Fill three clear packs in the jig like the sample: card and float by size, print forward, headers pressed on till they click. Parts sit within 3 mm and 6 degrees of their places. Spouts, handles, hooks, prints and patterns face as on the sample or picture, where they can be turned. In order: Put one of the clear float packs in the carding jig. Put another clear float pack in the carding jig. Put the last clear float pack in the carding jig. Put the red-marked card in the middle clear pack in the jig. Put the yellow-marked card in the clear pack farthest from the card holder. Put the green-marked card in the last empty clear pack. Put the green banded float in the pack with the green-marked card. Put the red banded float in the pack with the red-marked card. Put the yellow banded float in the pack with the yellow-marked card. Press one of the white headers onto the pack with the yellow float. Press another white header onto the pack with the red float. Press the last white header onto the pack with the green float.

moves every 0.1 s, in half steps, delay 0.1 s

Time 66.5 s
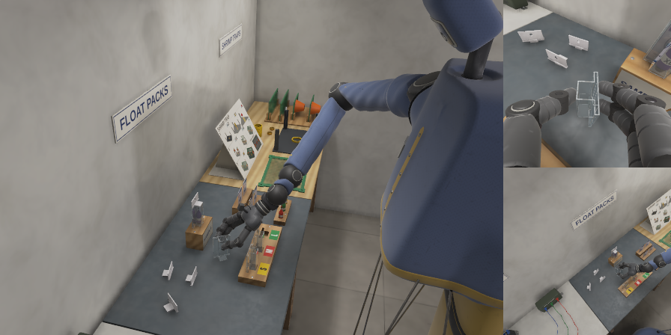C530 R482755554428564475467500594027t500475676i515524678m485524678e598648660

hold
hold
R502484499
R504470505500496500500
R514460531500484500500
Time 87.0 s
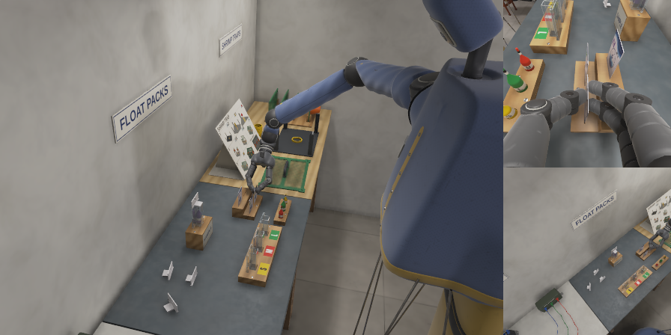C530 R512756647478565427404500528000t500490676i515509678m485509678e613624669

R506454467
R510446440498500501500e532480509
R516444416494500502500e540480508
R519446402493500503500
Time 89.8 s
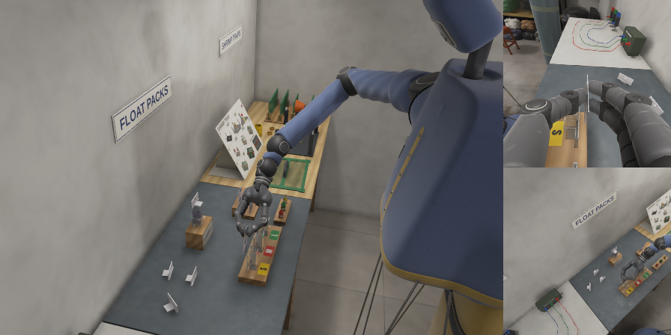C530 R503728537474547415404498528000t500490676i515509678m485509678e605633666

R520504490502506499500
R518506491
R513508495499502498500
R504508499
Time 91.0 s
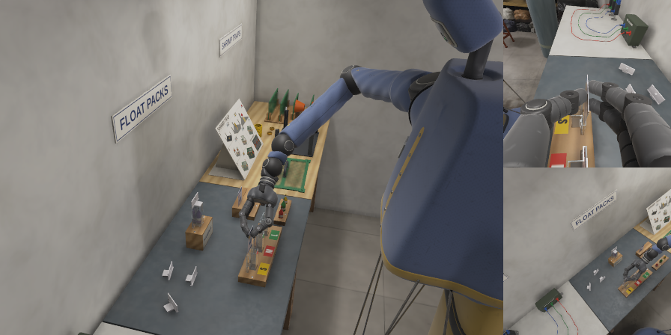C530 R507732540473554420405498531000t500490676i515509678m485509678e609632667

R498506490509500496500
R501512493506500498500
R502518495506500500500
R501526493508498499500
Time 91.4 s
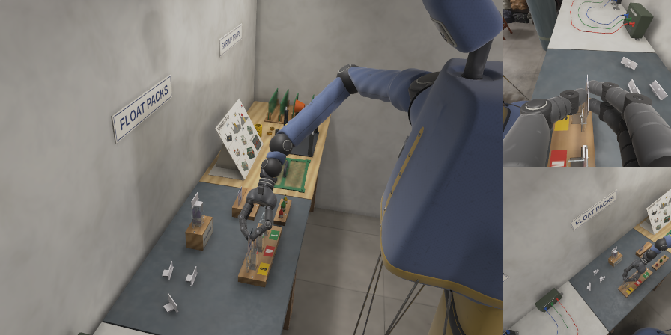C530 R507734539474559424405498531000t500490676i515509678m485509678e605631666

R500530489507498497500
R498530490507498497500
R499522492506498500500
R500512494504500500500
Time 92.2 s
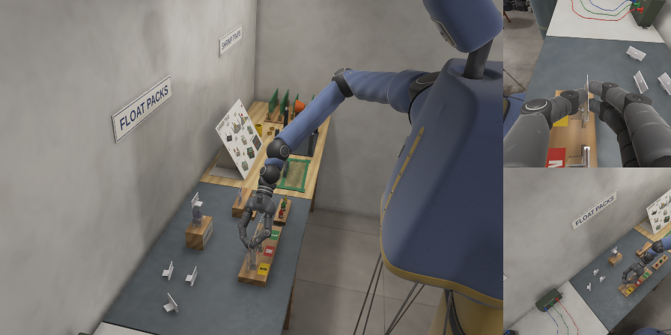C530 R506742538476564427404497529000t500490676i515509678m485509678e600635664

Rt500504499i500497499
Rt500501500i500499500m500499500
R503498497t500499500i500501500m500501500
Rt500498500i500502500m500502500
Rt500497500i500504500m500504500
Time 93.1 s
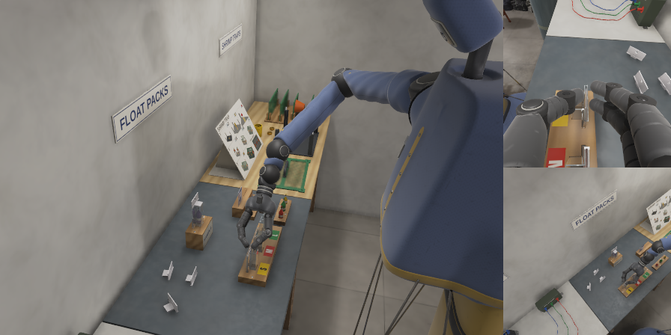C530 R506742538476565428404497529011t500483677i515516678m485516678e600634664

hold
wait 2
R502484499
R500472506e509480507
R501472536501500504500e527472513
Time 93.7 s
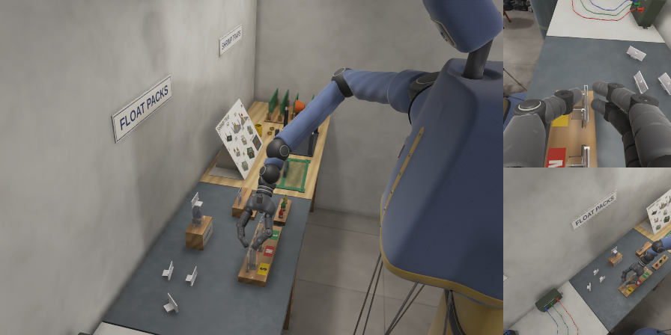C530 R506741538476565427404497529013t500481677i515517678m485517678e600634665

R505482567502500506500e548470517
R506492597502500506500e561472519
R507500605501498508500e560474515
R505506610501498508500
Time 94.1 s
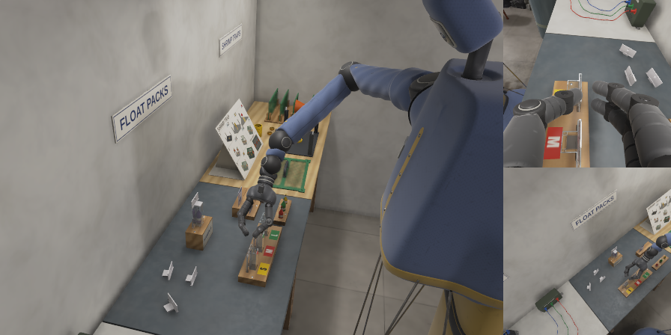C530 R507738554474564428405493529013t500481677i515517678m485517678e612627669

R505506610503498507500
R505506610503500507500
R505506610503500507500
R506506612503500507500e535484506
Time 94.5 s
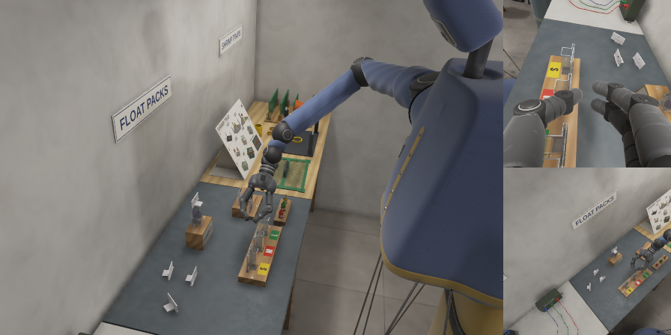C530 R507739575471564429405488528013t500481677i515517678m485517678e620624670

R506506612503500507500e526482505
R505504610504500509500
R505504610504498509500
R505506610503498507500
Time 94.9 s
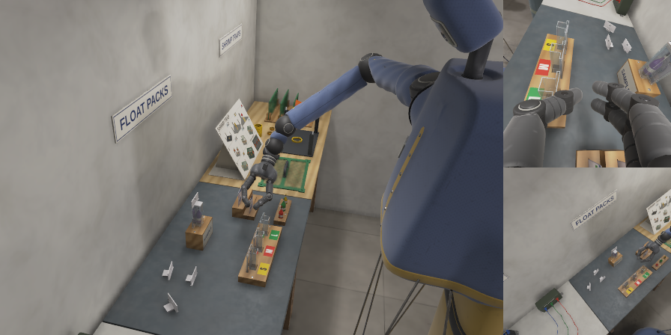C530 R508741599467563429406482528013t500481677i515517678m485517678e628620672

R504506608503500507500
R507508603503500507500e504498500
R505510588503500507500e494498500
R501516558
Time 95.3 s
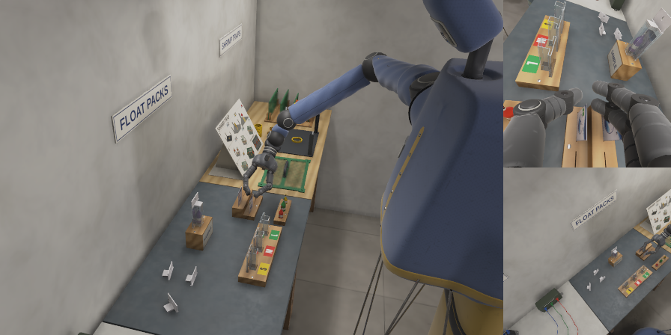C530 R508743625464562430407475527013t500481677i515517678m485517678e631619672

R503522523
R501514504
hold
R501496497
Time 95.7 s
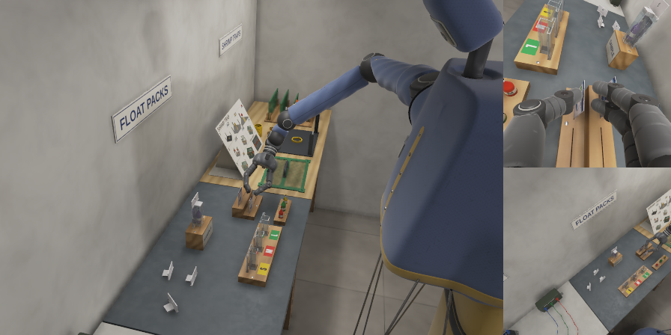C530 R508747631463561430407474526013t500481677i515517678m485517678e629620672

hold
R501498497
R501504497
R501514497
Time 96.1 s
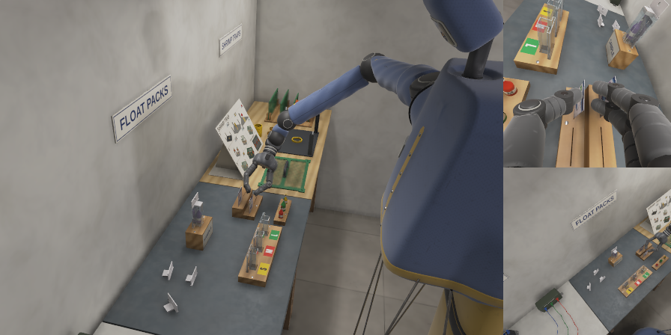C530 R508747631463562431407474527013t500481677i515517678m485517678e629620672

R501528497
R501538497
R502534495
R501522497
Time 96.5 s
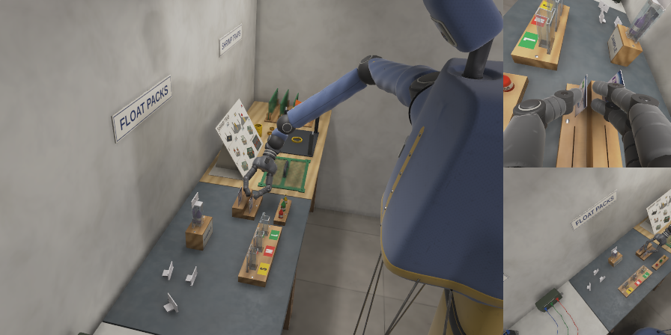C530 R508754631463562430407474526013t500481677i515517678m485517678e626624671

hold
R503500497
Rt500505500i500495500m500495500
Rt500506500i500494500m500494500
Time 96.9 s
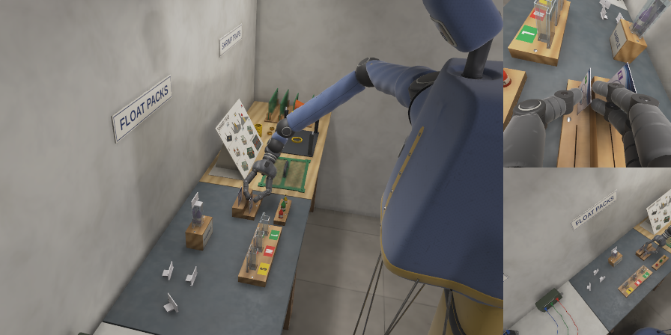C530 R508756631463562430407474527013t500481677i515517678m485517678e626625671

Rt500506500
Rt500506500i500494500m500494500
Rt500503500i500497500m500497500
Rt500503498i500497498m500498498
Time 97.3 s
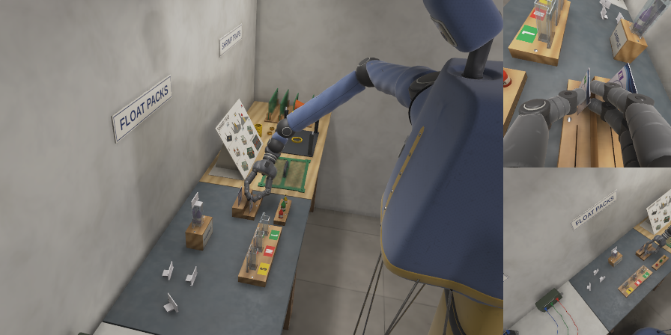C530 R508756631463562431407474527002t500487677i515512679m485511678e626625671

Rt500505497i500495497m500498498
hold
Rt500506498i500494498m500497500
R501494497
R501486497
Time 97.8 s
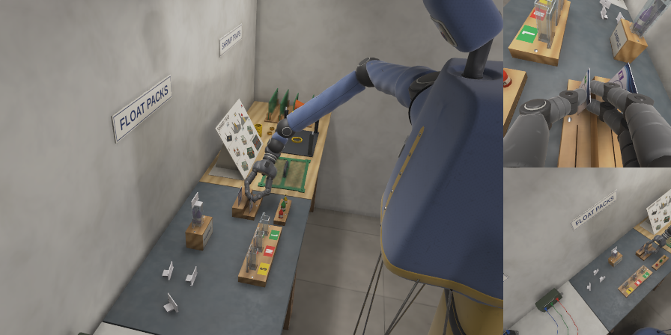C530 R508756631463562431407474527000t500489676i515511678m485508677e626625671

R500474496
R503460480497500499500
R508448460494500496500
R512446437489498494500
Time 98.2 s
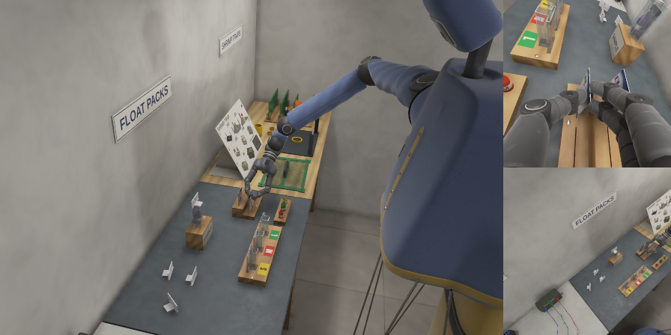C530 R509751628463561430407475527000t500489677i515510678m485508678e629622671

R511448420486496491500i500497499m500497498e503492501
R514454411483496490500e500496500
R516454410483498490500e498494501
R516452412483498490500e500496500
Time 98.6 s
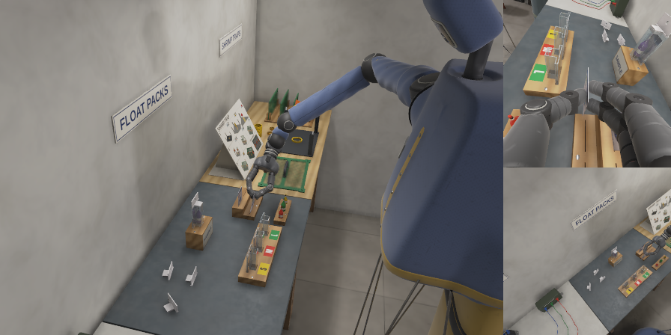C530 R511742614468557424405483527000t500489677i515509678m485508677e630620672

R515454412484498491500
R513458419484498493500
R512464433486498493500
R509474451490498496500
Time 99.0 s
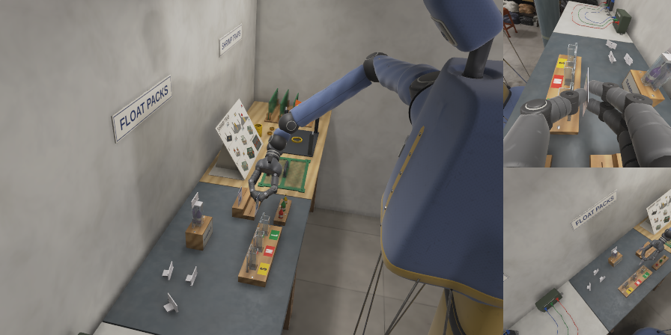C530 R514732595473550418404494528000t500489677i515510678m485508677e632620672

R506484467494500496500
R504490483497500499500
R501494493
hold
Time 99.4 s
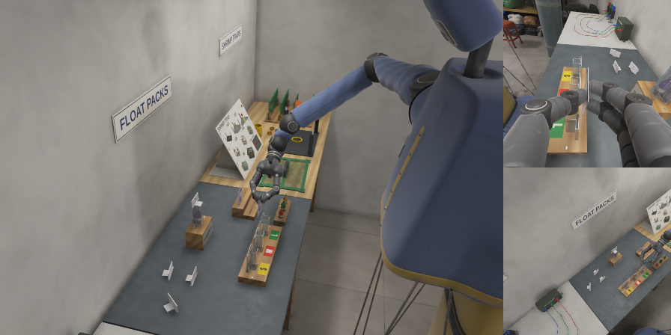C530 R516729589474547416404497528000t500489677i515510678m485508677e632620672

hold
R509500494m500495498
R516502491503502501500
R518502491503504503500
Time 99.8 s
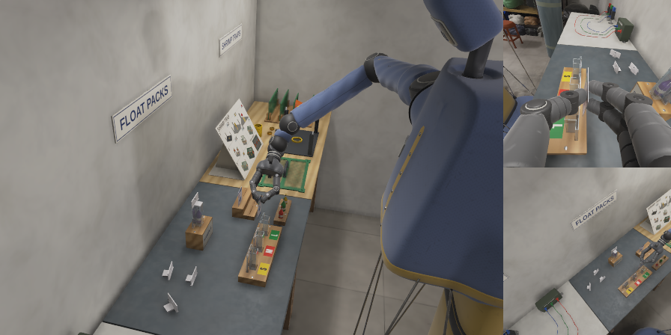C530 R516729589474547416404497528000t500489677i515510678m485508677e632620672

R518504491503504503500
R512508493
R503508497
R496504500
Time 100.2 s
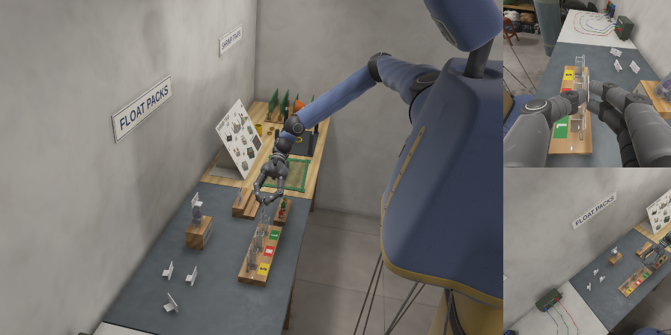C530 R519731588471548417405495530000t500489677i515510678m485508677e635620672

R497500503502500499500
R501498508504500499500
R506496515508500499500
R509496516510500498500
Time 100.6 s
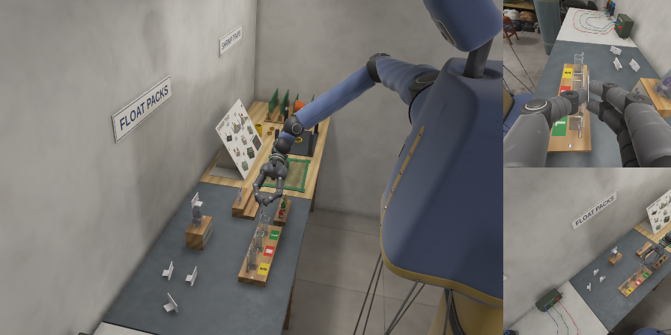C530 R518732589472549418405495530000t500489677i515510678m485508677e635620672

R507498512512500497500
R503502501513500495500
R499504492513500495500
R498506490510500498500
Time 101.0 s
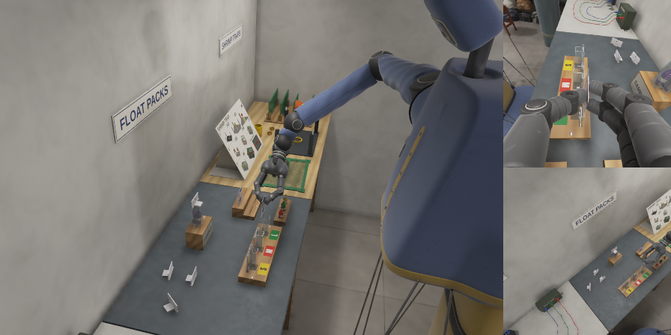C530 R519732592473557423405495530000t500489677i515510678m485508677e636618672

R500510494506498500500
R501518493506498498500e483500500
R501526491507498497500
R501530491508498499500
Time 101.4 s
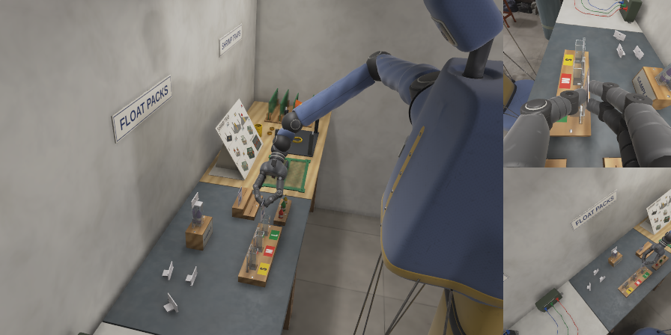C530 R519735591474561425404494528000t500489677i515510678m485508677e634618672

R501528491508498499500
R501522493506500498500
R500512494504500499500
R501504497
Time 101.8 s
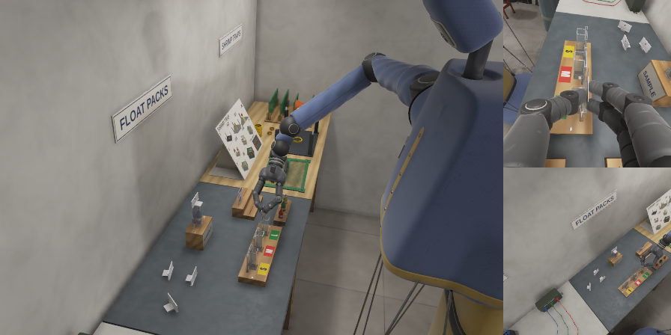C530 R519742590476565428404494527000t500489677i515510678m485508677e630620672

hold
hold
hold
Rt500502499i500499500m500498499
Rt500501500i500499500m500499500
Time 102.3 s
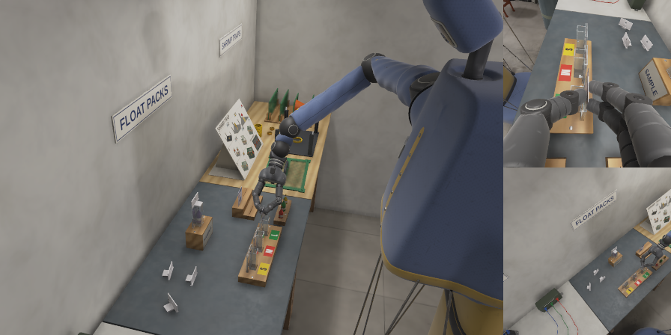C530 R519743590476565428404494527000t500489677i515510678m485508677e630620672

Rt500498500i500502500m500502500
Rt500497500i500503500m500503500
Rt500496500i500504500m500504500
Rt500494500i500506500m500506500
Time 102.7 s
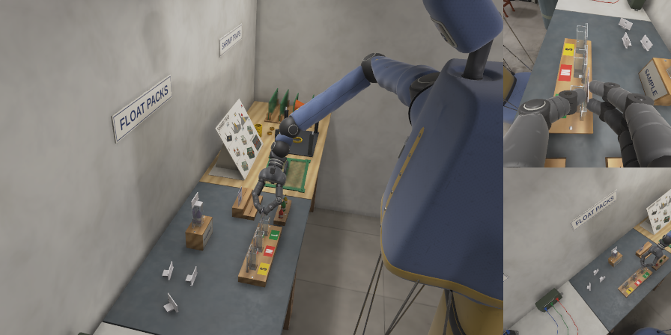C530 R519742590476565428404494527003t500486677i515512678m485511677e630620672

Rm500506501
hold
hold
hold
Rm500501500
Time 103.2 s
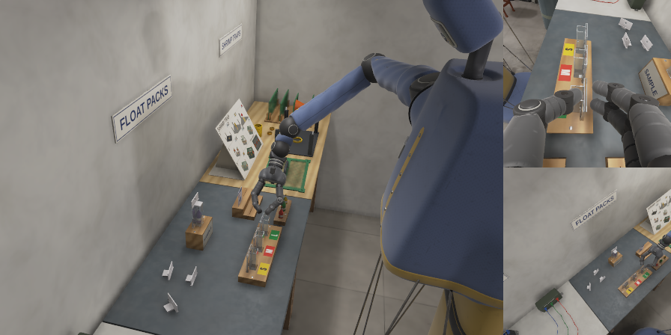C530 R519742590476565428404494527013t500481677i515517678m485516678e630620672

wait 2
R501486497502498499500m500501500
R503474501504494499500
R505472507508480499500
R508480514512464497500
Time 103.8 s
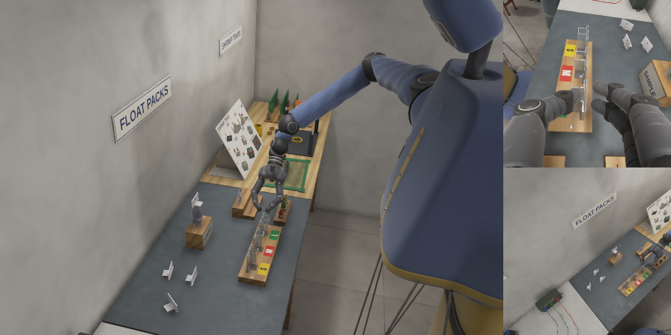C530 R519740590478567429403494524013t500481677i515517678m485517678e630619672

R508490520516454498500
R510498524519448499500e407482494
R511502523520446501500e404478491
R511502523520446501500e402478487
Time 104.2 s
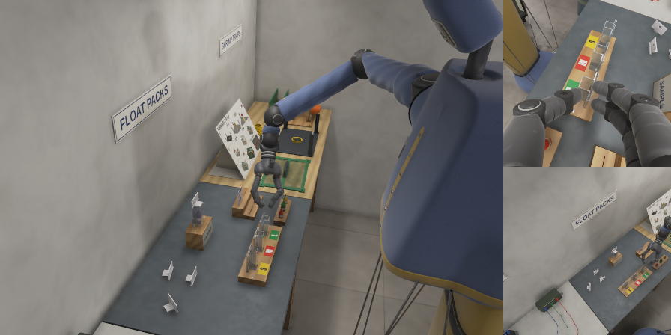C530 R522739596501575433401493491014t500481677i515517678m485517678e618616671

R514502525520446503500
R515502522519446505500
R515504522518446508500
R513504523518446508500
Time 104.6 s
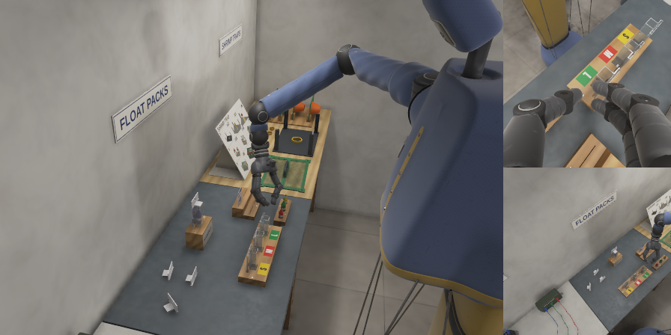C530 R525740602522584450414492449014t500481677i515517678m485518678e599611668

R516504524517446510500e439476488
R515504522515446511500
R515504522514446514500
R516504524514446514500
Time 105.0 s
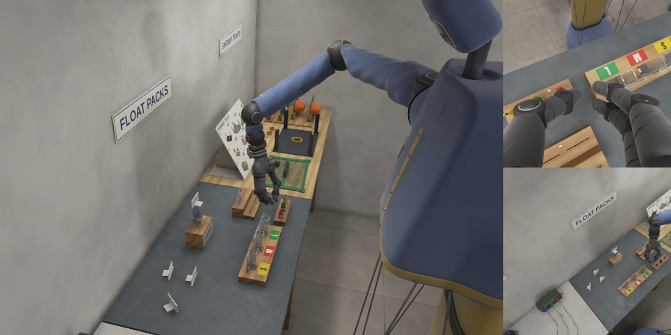C530 R528741608529589466436492423014t500481677i515517678m485518678e592607666

R519504525513446516500
R518504523509448518500e503484501
R518504523507448517500e508486503
R518504523505448517500e517488506
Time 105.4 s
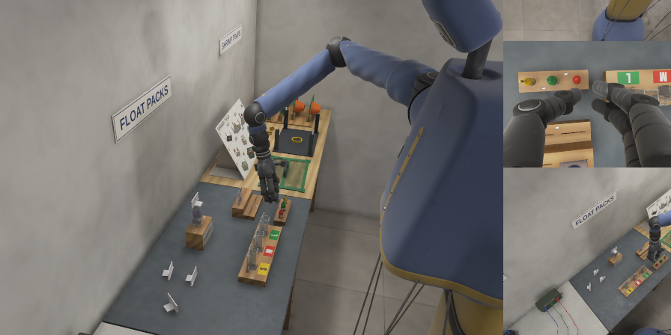C530 R531743615527595486476492403014t500481677i515517678m485518678e591603666

R518504523503448518500
R519502525503448518500
R520506524501448519500
R519504527497448520500e571518517
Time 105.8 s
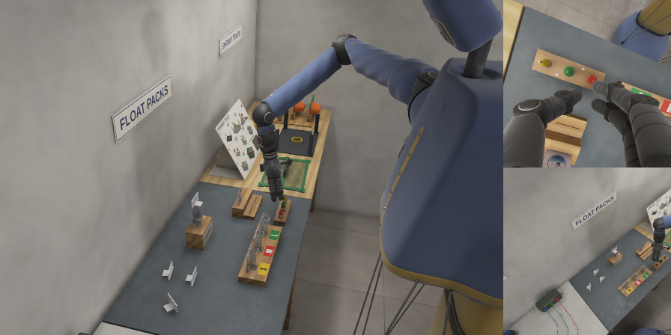C530 R534745620519598494510492401014t500481677i515517678m485518678e596602667

R520504529495450519500e582524517
R519504527494450517500e574512513
R516502524493452516500e566502510
R513502521493458514500
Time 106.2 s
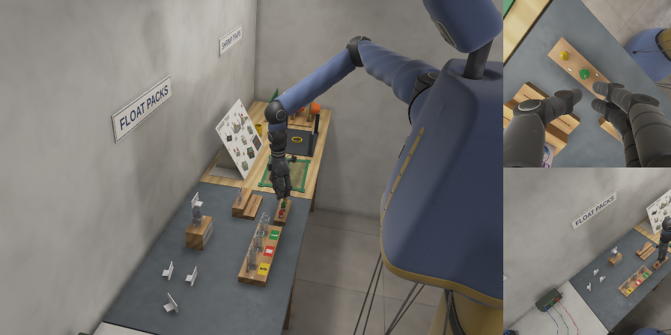C530 R537746626508600495546492412014t500481677i515517678m485518678e611604671

R510500515496470510500
R507500508496482506500
R503498503499490503500
hold
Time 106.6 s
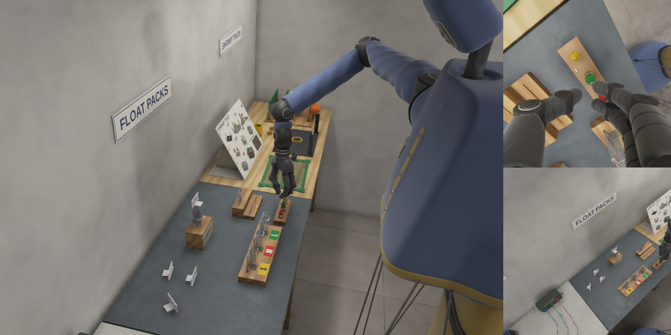C530 R539747629503600492564492423014t500481677i515517678m485518678e621604672

hold
hold
R505496491500502500500
R510500487
R511512485500502500500
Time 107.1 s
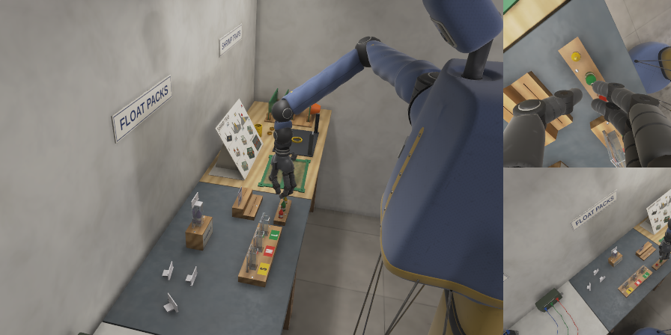C530 R539747629503600492564492423014t500481677i515517678m485518678e621604672

R510524487
R505524491
R504516494
R501506497
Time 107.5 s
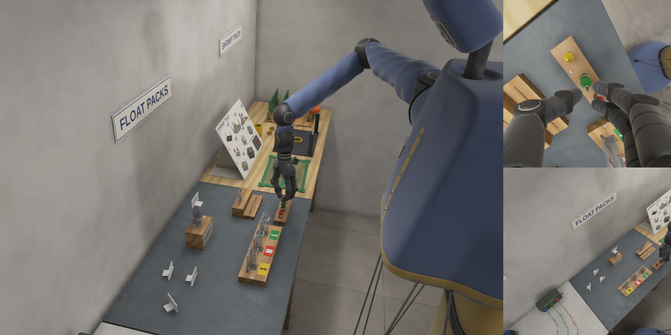C530 R541751627504600492563492423014t500481677i515517678m485518678e620606672

hold
hold
Rt500505500i500495500m500495500
Rt500506500i500494500
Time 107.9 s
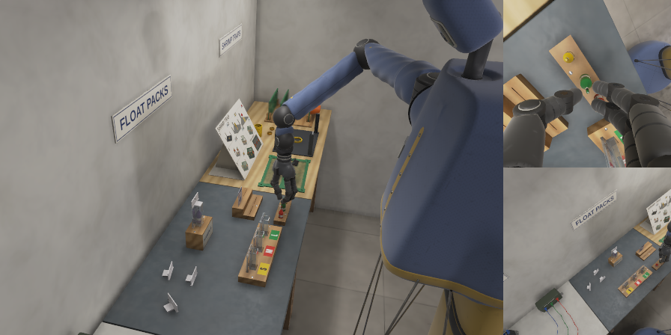C530 R541752627503600492563492423014t500481677i515517678m485518678e620607672

Rm500495500
Rt500506500i500494500m500494500
Rt500506500i500494500m500495500
Rm500494500
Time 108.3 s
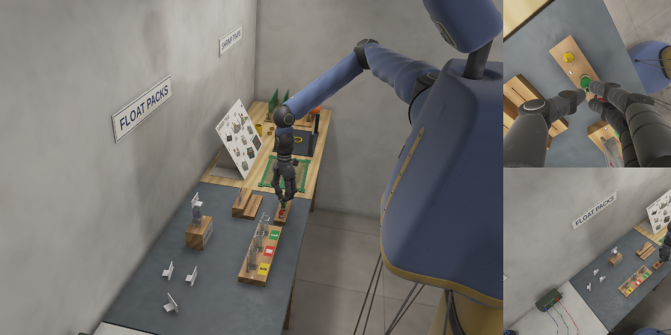C530 R541752627503600492563492423000t500489677i515510679m485511678e620607672

Rt500503499i500497499m500498499
Rt500502498i500497498
Rt500505498i500494498m500498499
R501496497
